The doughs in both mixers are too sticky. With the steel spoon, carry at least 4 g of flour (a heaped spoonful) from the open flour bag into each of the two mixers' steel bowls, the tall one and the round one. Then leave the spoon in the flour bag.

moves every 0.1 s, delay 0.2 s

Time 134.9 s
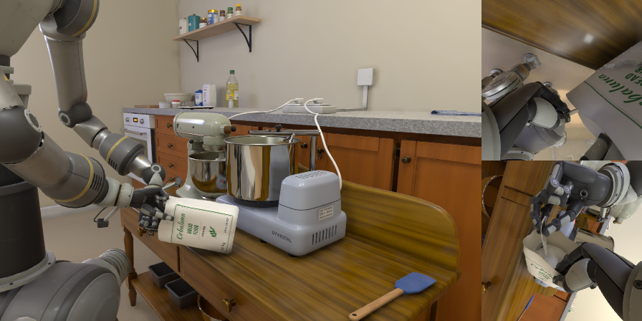C510 R454574449585542468536499593000t513532604i519543605m506544605r491536546l482535543e408511374 L439586459519509402510401493000t513465604i519457605m505456605r491464547l482464543e370509505

hold
hold
Ri499493497m500493497
hold
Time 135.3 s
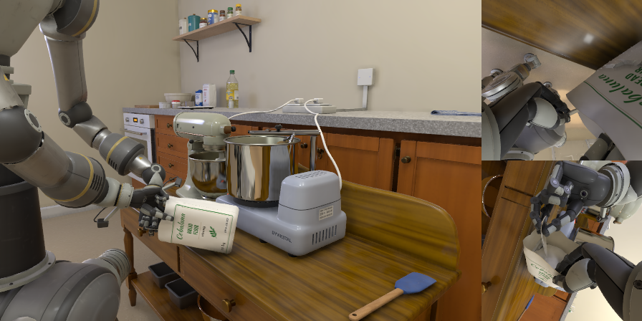C510 R454574449585542468536499593000t513532604i519543605m504544605r491536546l482535543e408511374 L439586459519509402510401493000t513465604i519457605m505456605r491464547l482464543e370509504

hold
hold
hold
hold
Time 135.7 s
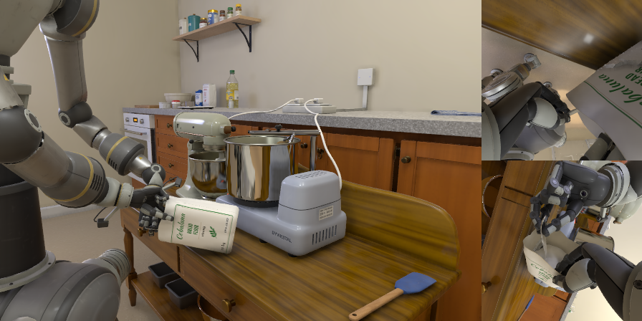C510 R454574449585542468536499593000t513532604i519543605m504544605r491536546l482535543e408511374 L439586459519509402510401493000t513465604i519457605m505456605r491464547l482464543e370509504

hold
hold
hold
hold
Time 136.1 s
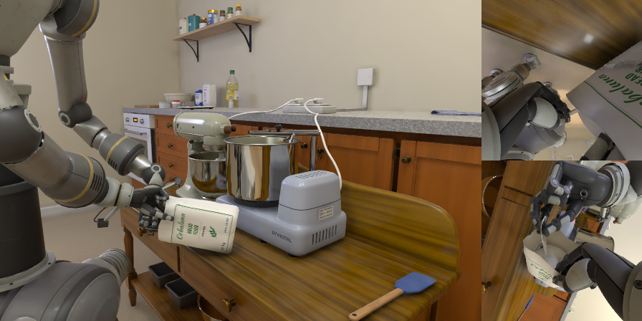C510 R454574449585542468536499593000t513532604i519543605m504544605r491536546l482535543e408511374 L439586459519509402510401493000t513465604i519457605m505456605r491464547l482464543e370509504

hold
hold
Lt504478490i497515493
Rt505517493
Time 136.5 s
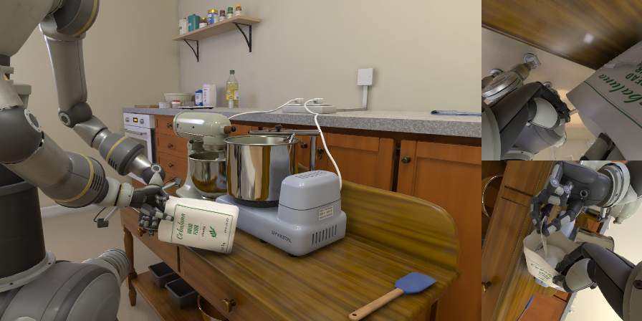C510 R454574449585542468536499593000t513532604i519543605m504544605r491536546l482535543e408511374 L439586459519509402510401493000t513465604i519457605m505456605r491464547l482464543e370509504

hold
hold
hold
hold
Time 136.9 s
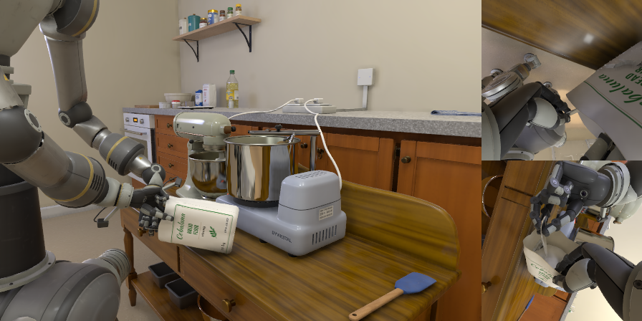C510 R454574449585542468536499593000t513532604i519543605m504544605r491536546l482535543e408511374 L439586459519509402510401493000t513465604i520457605m505456605r491464547l482464543e370509504

hold
hold
hold
hold
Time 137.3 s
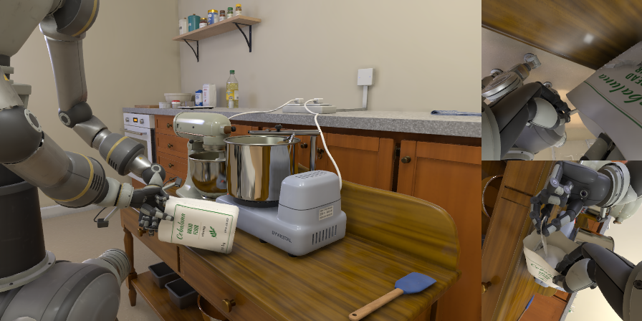C510 R454574449585542468536499593000t513532604i519543605m504544605r491536546l482535543e408511374 L439586459519509402510401493000t513465604i520457605m505456605r491464547l482464543e370509505

hold
hold
Rt504517493
hold
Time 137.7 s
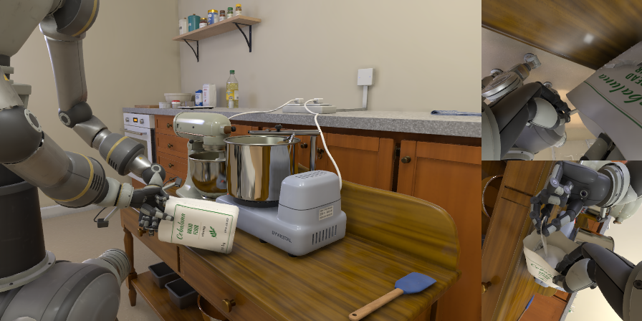C510 R454574449585542468536499593000t513532604i519543605m504544605r491536546l482535543e408511374 L439586459519509402510401493000t513465604i520457605m505456605r491464547l482464543e370509505

hold
hold
L496498501500500501500
L491496502500500502500
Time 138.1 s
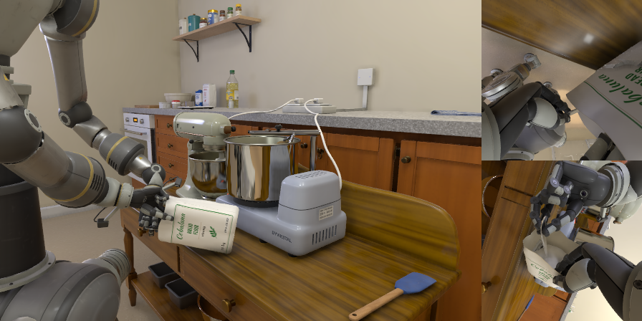C510 R454574449585542468536499593000t513532604i519543605m504544605r491536546l482535543e408511374 L439586459519509402510401493000t513465604i520457605m505456605r491464547l482464543e370509505

L485493503501500504500
L480490503501500505500
L477489503500500505500
L477488504500500506500
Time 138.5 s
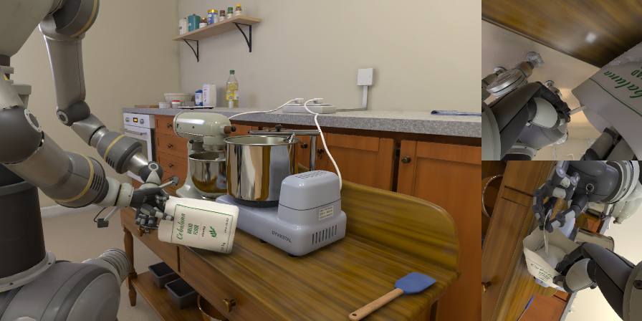C510 R454574449585542468536499593000t513532604i519543605m504544605r491536547l482535543e408511374 L434583460519511402515401492000t513466604i520457606m505456605r491464547l482464543e365506508

L481489504501500508500e486490508
L486491502501500510500
L494495501501500510500
L502498500501500509500m500507496
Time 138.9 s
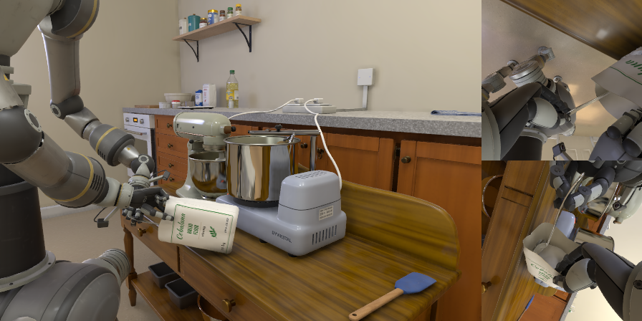C510 R454574449585542468536499593000t513532604i519543605m504544605r491536547l482535543e408511374 L425579461518514403525404491000t513466605i520457606m505457604r491464547l482464543e360502512

L510501499500500506500
L514504498500500502500
L516505498
L516505498500500499500
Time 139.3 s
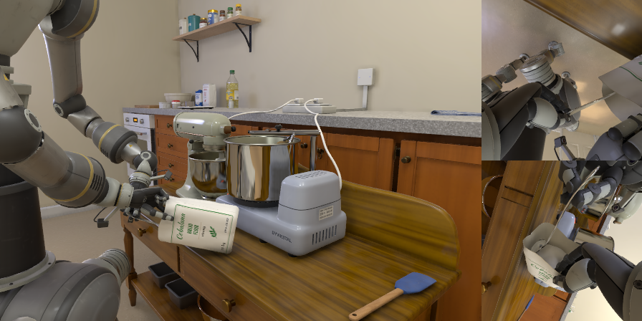C510 R454574449585542468536499593000t513532604i519543605m504544605r491536547l482535543e408511374 L427578461516517403536407490000t513466604i520457606m506456605r491464547l482464543e365503512

L516506498500500498500
L514508498500500497500
L512509499500500496500m499509495
L511510499499500495500
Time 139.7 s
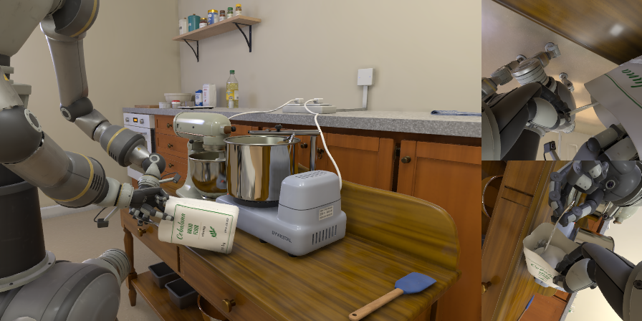C510 R454574449585542468536499593000t513532604i519543605m504544605r491536547l482535543e408511374 L434581460516516403534406490000t513466604i520457606m506456605r491464547l482464543e370506510

L511509499499500494500
L510508499500500493500
L507506499500499493500
L504504500499499493500
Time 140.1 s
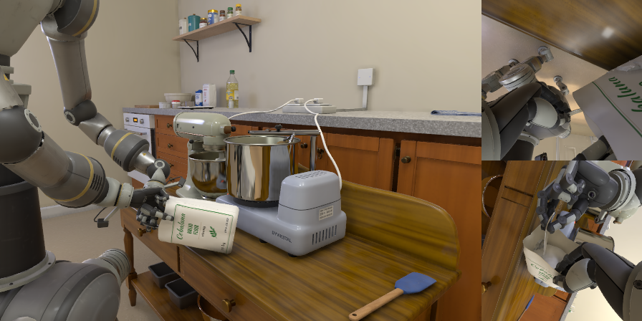C510 R454574449585542468536499593000t513532604i519543605m504544605r491536547l482535543e408511374 L438585460517514403526404491000t513466604i520458605m507456605r491464547l482464543e373508507

Rt503517493m500492496 L499502500499500493500
L495501500500500492500
L493500501500500492500
L493500501499500493500
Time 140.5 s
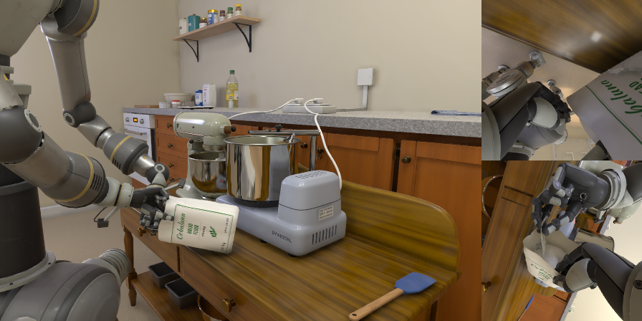C510 R454574449585542468536499593000t512532604i519543605m504544605r491536547l482535543e408511374 L439586460519511402516402492000t513466604i520457605m507456605r491464547l482464543e371509505

L493500501499500494500
L492500501499500494500
L491500501499500494500
L491499501499500495500
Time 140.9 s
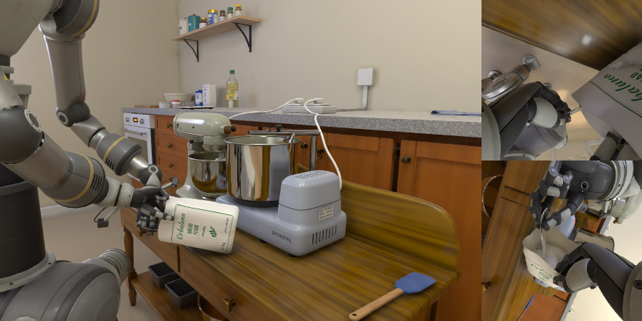C510 R454574449585542468536499593000t512532604i519543605m504544605r491536547l482535543e408511374 L436586460520508402505400493000t514466605i520457606m507457604r491464547l482464543e367508505

L490499501499500496500
L489500501500500496500e488499495
L486500501500500496500t502476489i496514493
L483499501
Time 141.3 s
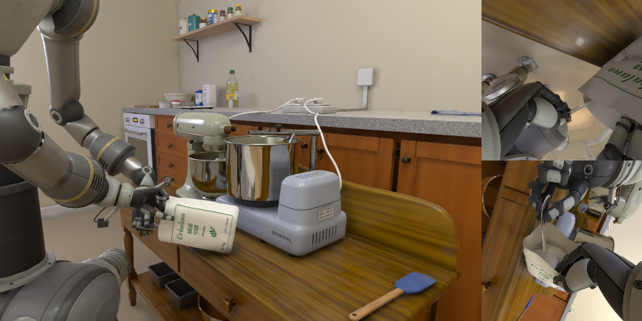C510 R454574449585542468536499593000t512532604i519543605m504544605r491536547l482535543e408511374 L432586461520505402498400494000t514466605i520457606m506457604r491464547l482464543e362507503

L482499502499500498500
L481499503499500498500t502477489i497516492
L481499502500500498500
L482499502
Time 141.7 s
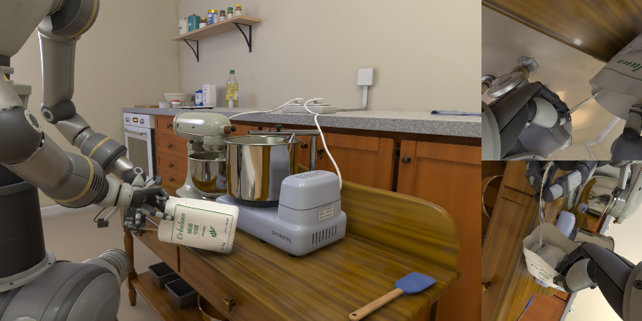C510 R454574449585542468536499593000t512532604i519543605m504544605r491536547l482535543e408511374 L425586461521504402494400495000t514466605i519456606m506458604r491464547l482464543e356505503

L487500501500500499500
L492500501
L496500501
hold
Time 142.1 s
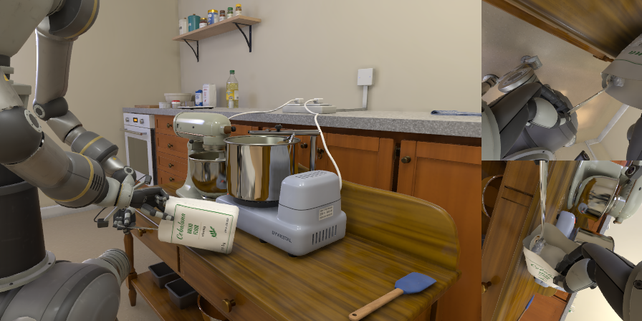C510 R454574448585542468536499593000t512532604i519543605m504544605r491536547l482535543e408511374 L418585462521504402493400495000t514466605i520456606m506458604r491464547l482464543e352503503

L500500500t500477489i496515493m498506497
hold
hold
Li494512495m499506497
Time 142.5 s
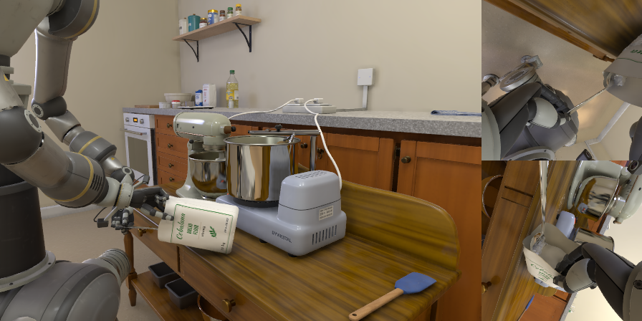C510 R454574449585542468536499593000t512532604i519543605m504544605r491536547l482535543e408511374 L417585462521504402493400495000t514466605i522456606m505457604r491464547l482464543e351503503

hold
Li495513494
Li498518491m500505497
Lt502479490i499519491
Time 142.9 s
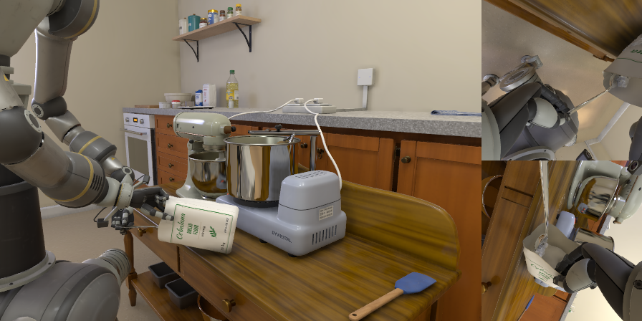C510 R454574449585542468536499593000t512532604i519543605m504544605r491536547l482535543e408511374 L417585462521504402493400495000t513465604i517455606m504457605r491464547l482464543e351503503

hold
Li497517492m501505498
hold
hold
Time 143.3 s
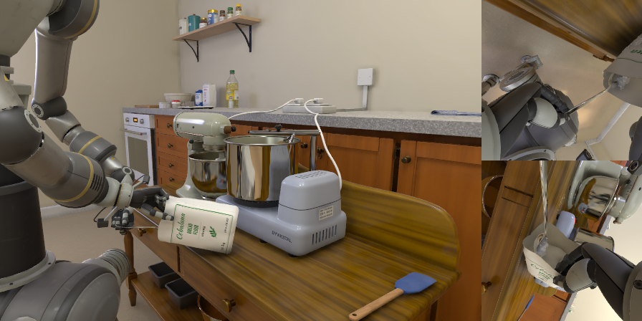C510 R454574449585542468536499593000t512532604i519543605m504544605r491536547l482535543e408511374 L417585462521504402493400495000t513465604i519455606m504457604r491464547l482464543e351503503

Lt500479489i496516492m499507496
hold
hold
Lt500478490i496513494m501505498
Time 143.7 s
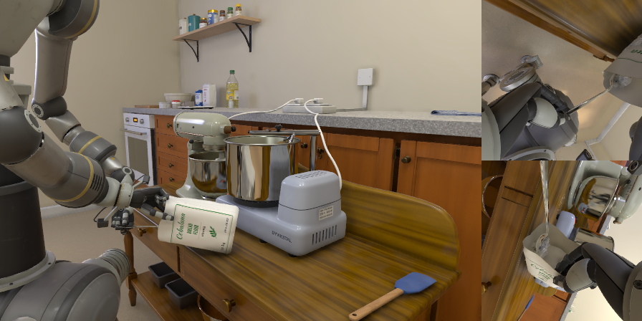C510 R454574449585542468536499593000t512532604i519543605m504544605r491536547l482535543e408511374 L417585462521504402493400495000t513465604i521456606m504457605r491464547l482464543e351503503

hold
hold
Lt501477489i494509496m499508495
hold
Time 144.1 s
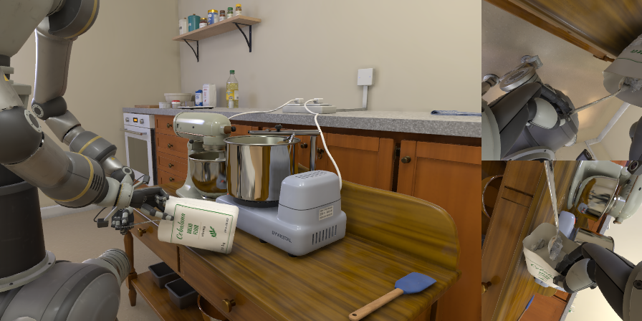C510 R454574449585542468536499593000t512532604i519543605m504544605r491536547l482535543e408511374 L417585462521504402493400495000t513466604i523459605m506455605r491464547l482464543e351503503

Ri498492496
Li495514494m500506497
hold
hold
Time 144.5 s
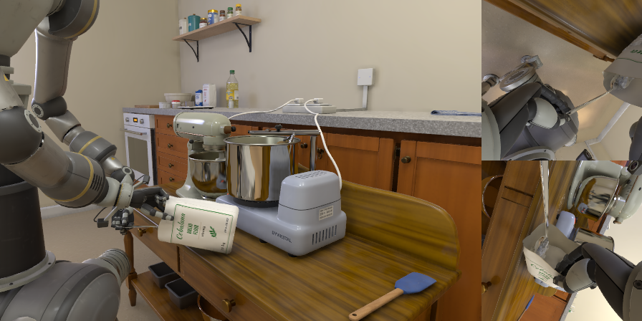C510 R454574449585542468536499593000t512532604i519543605m504544605r491536547l482535543e408511374 L417585462521504402493400495000t513465604i521456606m504457604r491464547l482464543e351503503

hold
hold
hold
hold
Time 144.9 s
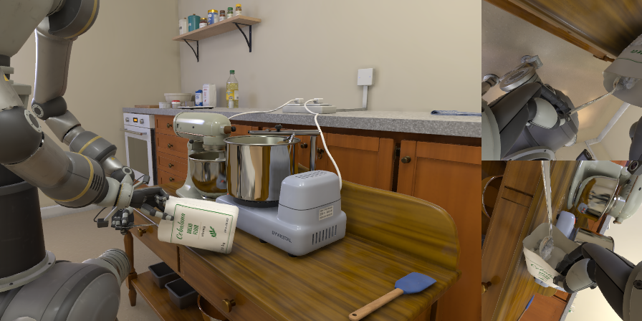C510 R454574449585542468536499593000t512532604i519543605m504544605r491536547l482535543e408511374 L417585462521504402493400495000t513465604i521456606m505456605r491464547l482464543e351503503

hold
hold
hold
hold
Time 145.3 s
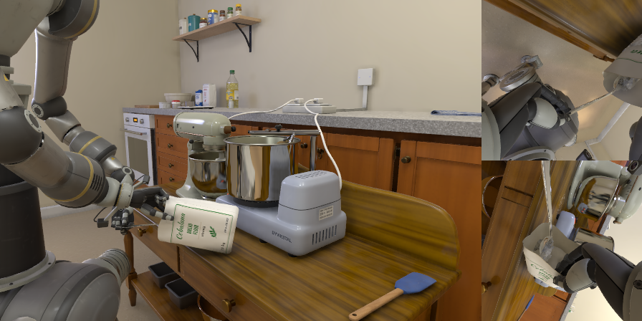C510 R454574449585542468536499593000t512532604i519543605m504544605r491536547l482535543e408511374 L417585462521504402493400495000t513465604i521457606m505456605r491464547l482464543e351503503

hold
Ri499493497m500492495
hold
Lt502478490i495515493
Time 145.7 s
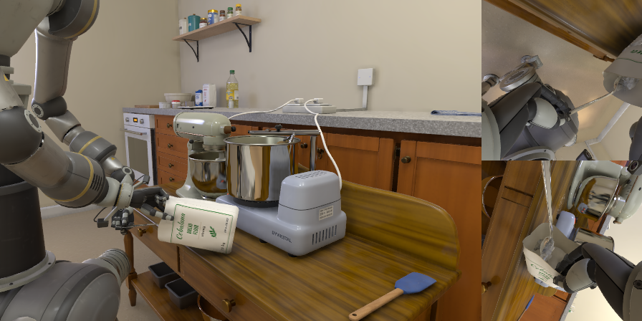C510 R454574449585542468536499593000t512532604i519543605m504544605r491536547l482535543e408511374 L417585462521504402493400495000t513466604i521457606m505456605r491464547l482464543e351503503

hold
hold
Li497517491
hold
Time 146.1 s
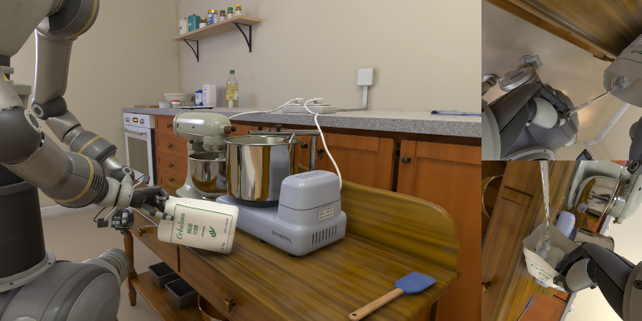C510 R454574449585542468536499593000t512532604i520543605m504544604r491536547l482535543e408511374 L417585462521504402493400495000t513465604i518456606m505457604r491464547l482464543e351503503

hold
hold
hold
Li496516493
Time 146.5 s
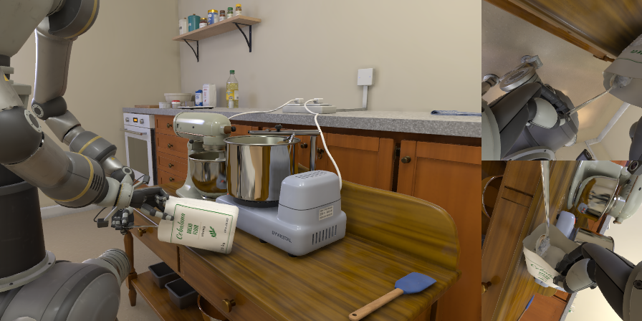C510 R454574449585542468536499593000t512532604i520543605m504544604r491536547l482535543e408511374 L417585462521504402493400495000t513466604i520456605m505457604r491464547l482464543e351503503

hold
hold
hold
hold
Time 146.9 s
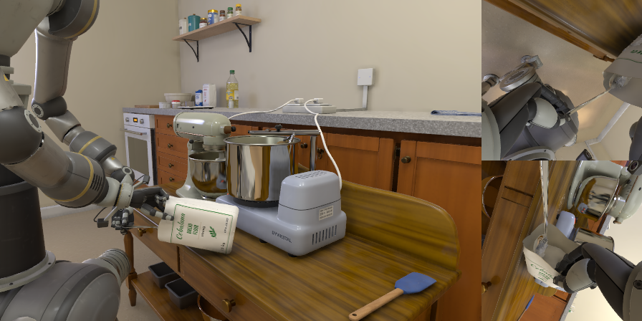C510 R454574449585542468536499593000t512532604i520543605m504544604r491536547l482535543e408511374 L417585462521504402493400495000t513466604i520456606m505457604r491464547l482464543e351503503

hold
Lt500477489m500505498
hold
hold
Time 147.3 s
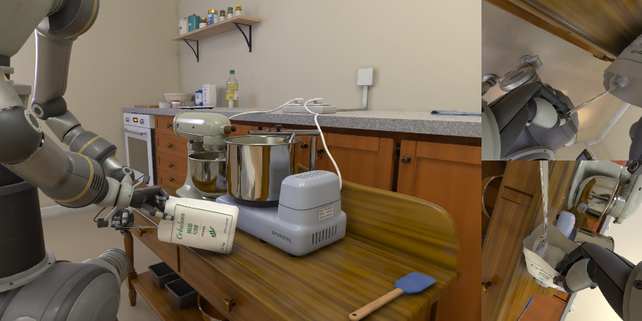C510 R454574449585542468536499593000t512532604i520543605m504544604r491536547l482535543e408511374 L417585462521504402493400495000t513466604i520456606m505457604r491464547l482464543e351503503

hold
hold
hold
hold
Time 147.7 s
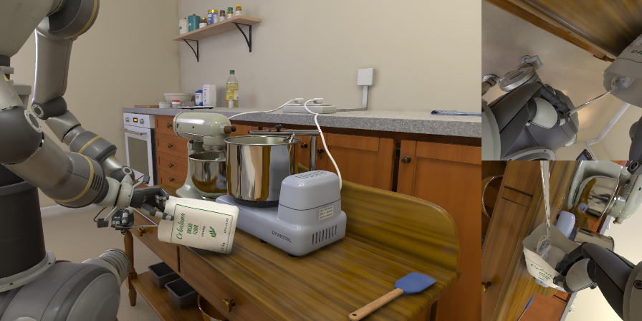C510 R454574449585542468536499593000t512532604i520543605m504544604r491536547l482535543e408511374 L417585462521504402493400495000t513466604i520456606m506457605r491464547l482464543e351503503

hold
hold
hold
hold
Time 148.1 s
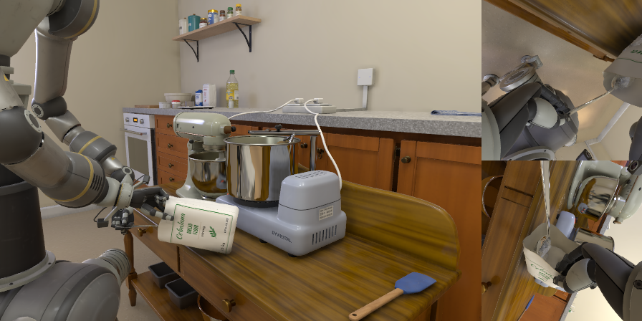C510 R454574449585542468536499593000t512532604i520543605m504544604r491536547l482535543e408511374 L417585462521504402493400495000t513466604i520456606m506456605r491464547l482464543e351503503

hold
hold
hold
hold
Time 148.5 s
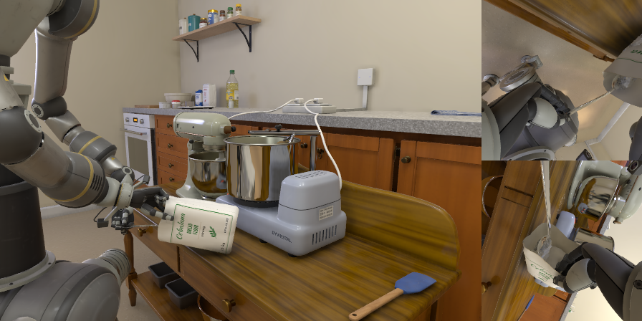C510 R454574449585542468536499593000t512532604i520543605m504544604r491536547l482535543e408511374 L417585462521504402493400495000t513466604i520456606m506456605r491464547l482464543e351503503

hold
hold
hold
hold
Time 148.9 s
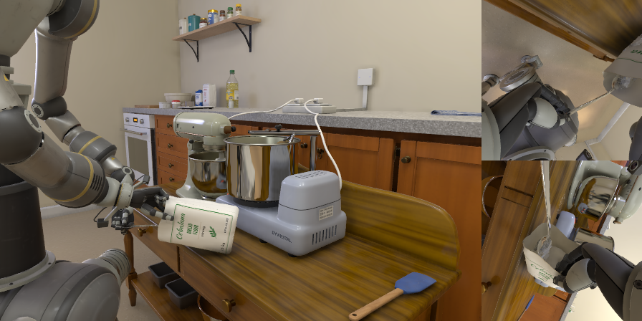C510 R454574449585542468536499593000t512532604i520543605m504544604r491536547l482535543e408511374 L417585462521504402493400495000t513466604i520456606m506456605r491464547l482464543e351503503

hold
hold
hold
hold
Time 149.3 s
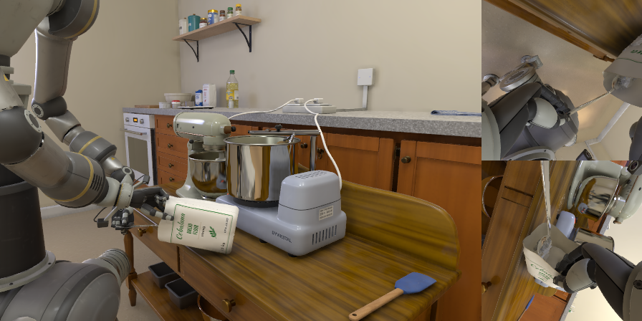C510 R454574449585542468536499593000t512532604i520543605m504544604r491536547l482535543e408511374 L417585462521504402493400495000t513466604i520456606m506456605r491464547l482464543e351503503

Rt504518492m501492496 Lt501478490m499506497
hold
hold
Ri498492497m500494497
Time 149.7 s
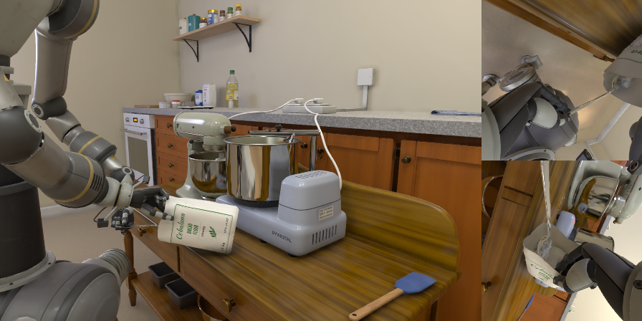C510 R454574449585542468536499593000t512532604i520543605m505544604r491536547l482535543e408511374 L417585462521504402493400495000t513466604i520456606m505457605r491464547l482464543e351503503

hold
hold
hold
hold
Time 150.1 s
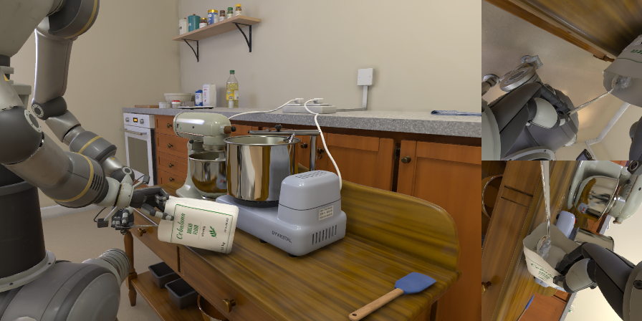C510 R454574449585542468536499593000t512533604i520543605m506544604r491536547l482535543e408511374 L417585462521504402493400495000t513466604i520457606m505457605r491464547l482464543e351503503

hold
hold
hold
hold
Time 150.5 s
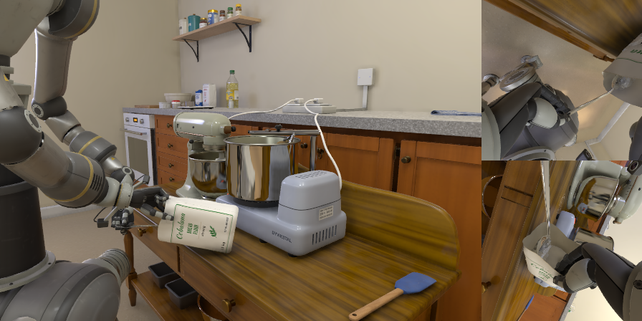C510 R454574449585542468536499593000t512533604i520543605m506544605r491536547l482535543e408511374 L417585462521504402493400495000t513466604i520457606m505457605r491464547l482464543e351503503

hold
Rt505517492
hold
hold
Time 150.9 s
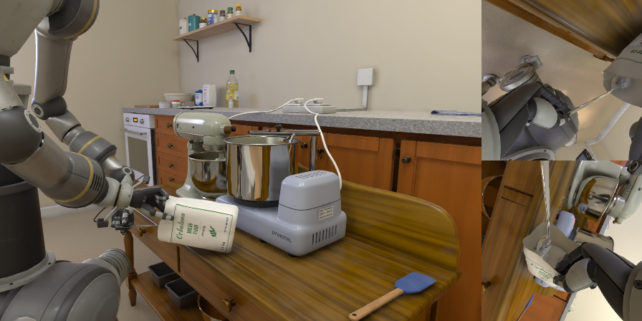C510 R454574449585542468536499593000t512533604i520543605m506544605r491536547l482535543e408511374 L417585462521504402493400495000t513466604i520457606m505457605r491464547l482464543e351503503

hold
hold
hold
hold
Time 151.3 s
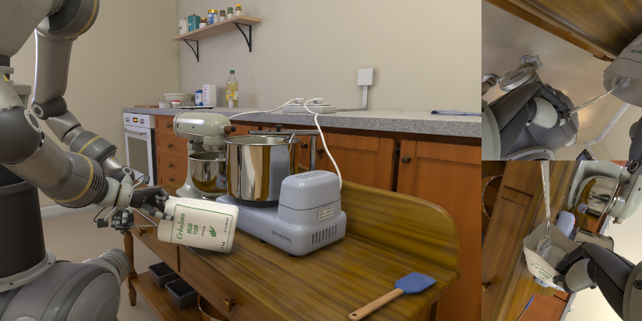C510 R454574449585542468536499593000t513533603i520543605m506544604r491536546l482535543e408511374 L417585462521504402493400495000t513466604i520457606m505457605r491464547l482464543e351503503

hold
hold
hold
hold
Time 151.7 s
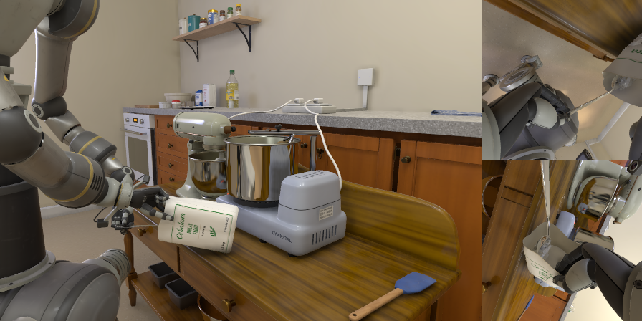C510 R454574449585542468536499593000t513533603i520543605m506544604r491536546l482535543e408511374 L417585462521504402493400495000t513466604i520457606m505457605r491464547l482464543e351503503

hold
hold
L498500500500499499500
L496500500
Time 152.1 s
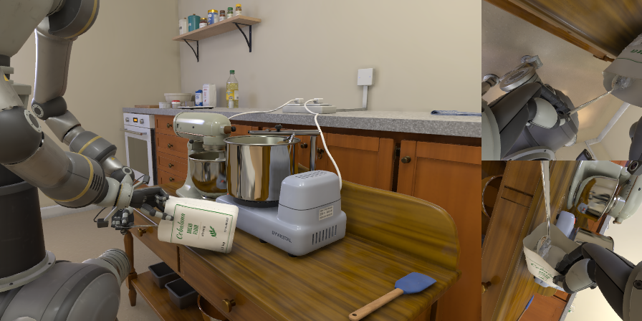C510 R454574449585542468536499593000t513533603i520543605m506544604r491536546l482535543e408511374 L417585462521504402493400495000t513466604i520457606m505457605r491464547l482464543e351503503

L494499501499499498500
L492499501499498497500
L490499501500497497500
L491498501500497497500
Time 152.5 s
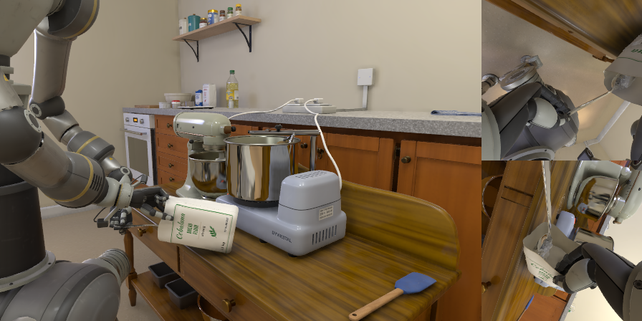C510 R454574449585542468536499593000t513533603i520543605m506544604r491536546l482535543e408511374 L416585463522503403491401495000t513466604i520457606m505457605r491464547l482464543e349502501

L494499501
L496500500499499499500
L498500500
hold
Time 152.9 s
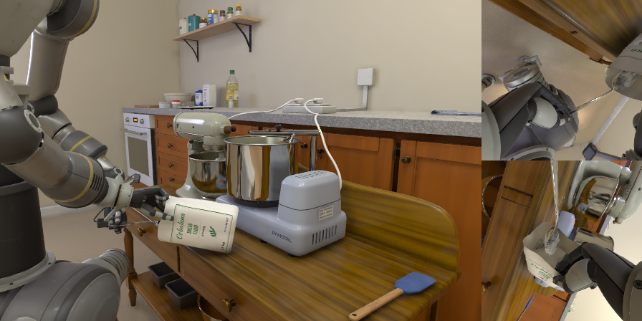C510 R454574449585542468536499593000t513533603i520543605m506544604r491536546l482535543e408511374 L412585463526502403488401495000t513466604i520457606m505457605r491464547l482464543e346501500

hold
Rt505518493 L496499501
L491499501500500499500
L484499502
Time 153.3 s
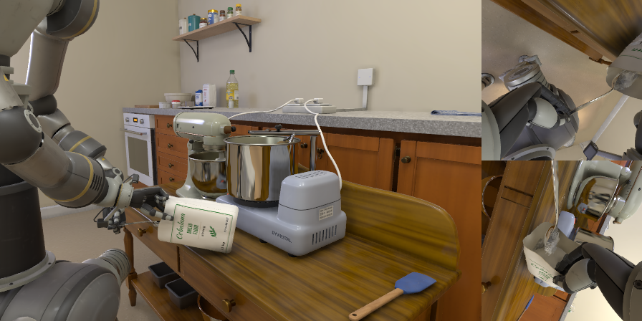C510 R454574449585542468536499593000t513533603i520543605m506544604r491536546l482535543e408511374 L412585463526501403487401496000t513466604i520457606m505457605r491464547l482464543e345501500

L478498503500499498500
L476495504500498498500
L478490505500497498500e479487492
L482484507500495497500
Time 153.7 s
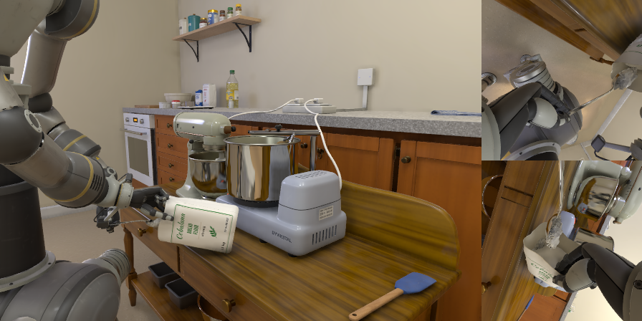C510 R454574449585542468536499593000t513533604i520543605m506544605r491536546l482535543e408511374 L404584464527501404485401495000t513466604i520457606m505457605r491464547l482464543e339497499

L485479508500492497500
L492476509500489498500e477479498
L500475510500486499500e480478502
L508475511500484499500e481481494
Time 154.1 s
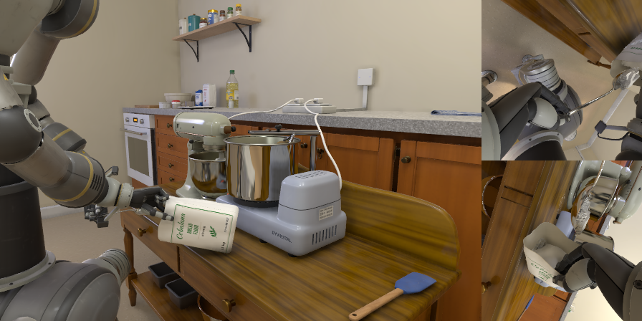C510 R454574449585542468536499593000t513533604i520543605m506544605r491536546l482535543e408511374 L397576468536500407483402493000t513466604i520457606m505457605r491464547l482464543e329489496

L513475511500482499500e482486484
L516474511500481499500e483488481
L518474511500480499500
L520474512500480499500
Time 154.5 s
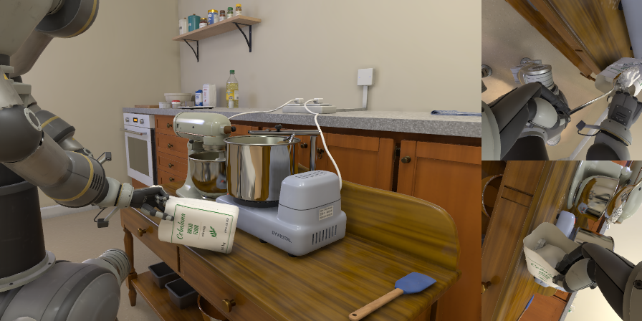C510 R454574449585542468536499593000t513533604i520543605m506544605r491536547l482535543e408511375 L402565473558500418484402489000t513466604i520457606m505457605r491464547l482464543e321482491

L521475513500481499500
L522475513500481499500
L524476513500481500500
L525480514500481500500
